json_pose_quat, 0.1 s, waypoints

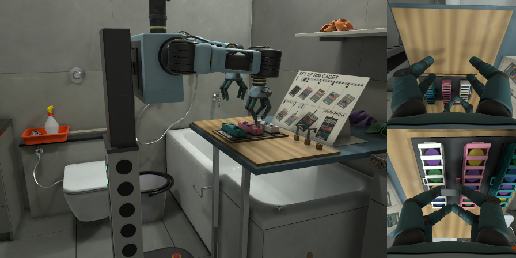R 494 22 89, 1 3 -100, -100 0 -1, 27, tips 19 -21 130, 19 22 130, -19 6 125, -19 -5 124. L 467 205 148, 0 0 -100, 100 1 0, 64, tips 19 40 131, 19 -40 131, -19 -40 131, -19 39 131. Base. Camera -218 -1133 380, 33 91 -26, 94 -34 0
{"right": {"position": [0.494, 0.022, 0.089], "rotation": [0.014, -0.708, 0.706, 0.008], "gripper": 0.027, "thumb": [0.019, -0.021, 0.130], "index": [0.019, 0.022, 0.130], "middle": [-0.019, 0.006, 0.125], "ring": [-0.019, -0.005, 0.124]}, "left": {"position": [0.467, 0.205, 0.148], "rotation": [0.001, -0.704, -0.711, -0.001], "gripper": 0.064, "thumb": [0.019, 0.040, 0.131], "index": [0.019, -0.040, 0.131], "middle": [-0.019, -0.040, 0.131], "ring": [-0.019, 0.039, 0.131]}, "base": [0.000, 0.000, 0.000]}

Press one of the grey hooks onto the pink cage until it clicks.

{"right": {"position": [0.494, 0.022, 0.083], "gripper": 0.012, "thumb": [0.019, 0.004, 0.118], "index": [0.020, -0.019, 0.105], "middle": [-0.019, -0.015, 0.111], "ring": [-0.019, 0.015, 0.111]}, "left": {"rotation": [0.004, -0.703, -0.711, 0.007]}, "base": [0.000, 0.000, -0.001]}
